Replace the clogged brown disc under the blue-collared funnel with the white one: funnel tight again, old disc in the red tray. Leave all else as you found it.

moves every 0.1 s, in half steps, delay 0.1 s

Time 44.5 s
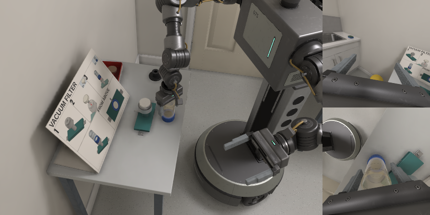C550 R511770471500600500424500435079e511666524 L553692361408519465466507594110e664711362

R500512502
hold
hold
R500500500500500500464
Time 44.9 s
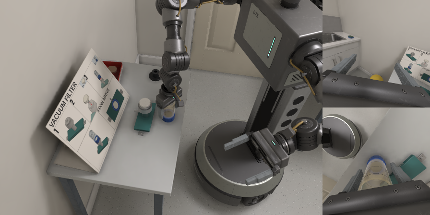C550 R511773472500600500426500432079e511668523 L553692361408519465466508594110e664711362

hold
hold
hold
hold
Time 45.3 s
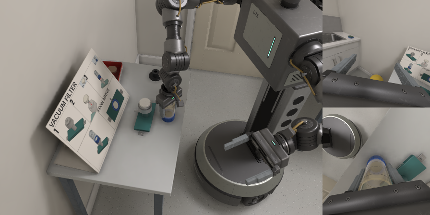C550 R511773472500600501427500432055e511668523 L553692361408519465466507594110e664711362

hold
hold
hold
hold
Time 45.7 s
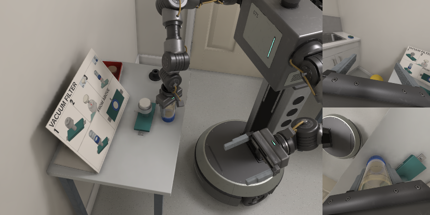C550 R511773472500600501426500432054e511668523 L553692361408519465466507594110e664711362

hold
hold
hold
R500478502500494500500
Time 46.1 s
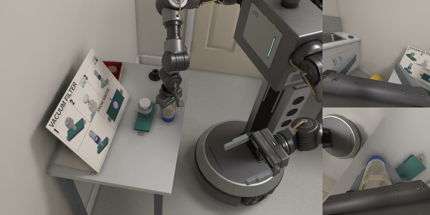C550 R511773472500600501426500432054e511668523 L553692361408519465466507594110e664711362

R500454502500486500500
R500420502498474500500
R500400502500466500500
R494386501500462500500e522406516
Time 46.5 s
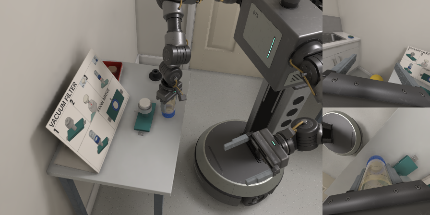C550 R511762472500600500435500424054e512662524 L553692361408519465466507594110e664712362

R484388500500458500500e527410515
R462408500500454500500e525428513
R438434498500452498500
R410464499500450498500
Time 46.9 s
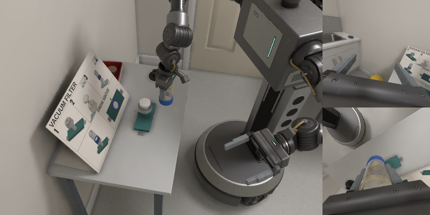C550 R506743472500600500460500408054e516645528 L553692361408518465466507594110e664711362

R396486499500450500500
R408506498500454502500
R432518499500462502500
R466528500500474502500
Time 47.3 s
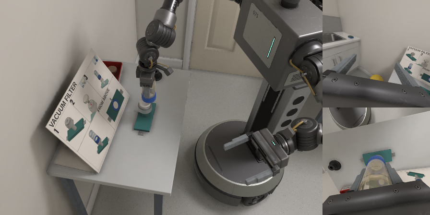C550 R488740472500600500491500400054e518644525 L553692361408519465466507594110e664711362

R488528501500484500500
R500518500
R500508500500498500500
hold
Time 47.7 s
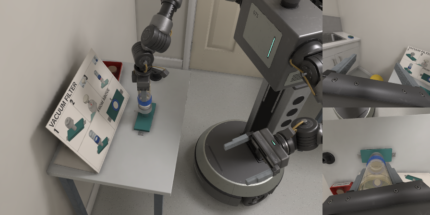C550 R485745471500600500501500400054e517648523 L553692361408519465466508594110e664711362

hold
hold
R502504502500494500500
R502508502500488500500
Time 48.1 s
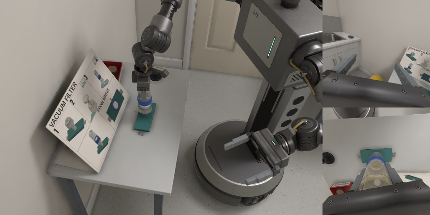C550 R485745471500600500501500400054e517648523 L553692361408519465466507594110e664711362

R502514500500482500500
R500514498500482500500
R500516500500486500500
R500514502500492500500
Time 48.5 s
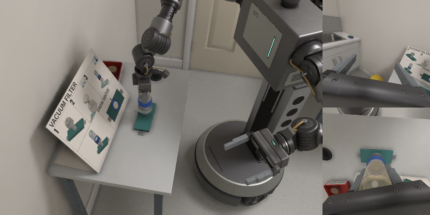C550 R485747471500600500511500401054e517649522 L553692361408519465466507594110e664711362

R500514502
R500512500
hold
hold
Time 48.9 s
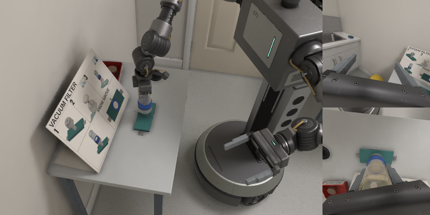C550 R485750471500600500514500401055e517651521 L553692361408519465466507594110e664711362

R500502502500500500500
hold
hold
R500502502500522500500
